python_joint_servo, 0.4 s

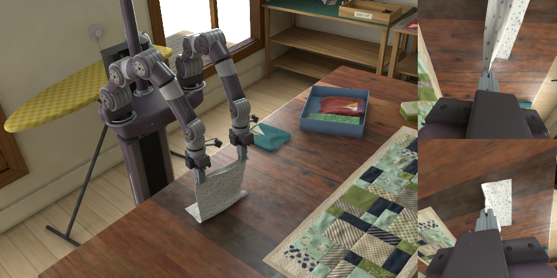R joints -9 37 16 93 0 33 102, 481 -119 214, 1 0 -100, -100 5 -1, 4. L joints -13 39 17 87 1 36 -81, 491 89 212, 0 -1 -100, -100 6 0, 2. Torso joints 830. Base. Camera 1474 -809 1214, -66 50 -56, 64 76 -9
right.servo_j([-0.164, 0.650, 0.287, 1.624, 0.002, 0.569, 1.786])
right.gripper.move(0.004)
left.servo_j([-0.226, 0.684, 0.304, 1.525, 0.009, 0.622, -1.408])
left.gripper.move(0.002)
torso.move(0.830)
base.move(0.000, 0.000, 0.000)

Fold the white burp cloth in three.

right.servo_j([-0.150, 0.728, 0.250, 1.515, -0.007, 0.631, 1.811])
right.gripper.move(0.006)
left.servo_j([-0.220, 0.796, 0.246, 1.375, 0.005, 0.720, -1.437])
left.gripper.move(0.000)
